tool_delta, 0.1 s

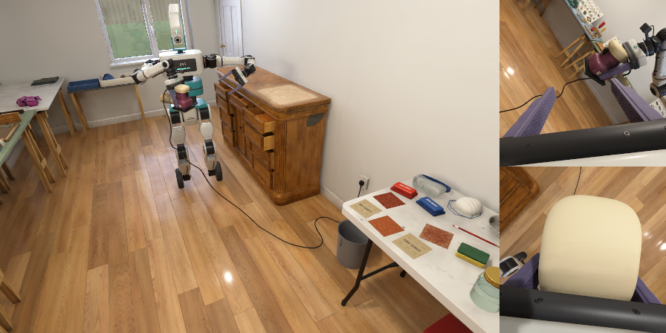R -476 606 1862, 22 97 -10, -49 2 -87, 98. L -197 550 2012, -72 31 -62, -54 -81 23, 100. Base. Camera 1669, -2 52 86, 100 4 0

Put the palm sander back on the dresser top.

R500499496500500500490 L500500499500500500500 B503500512
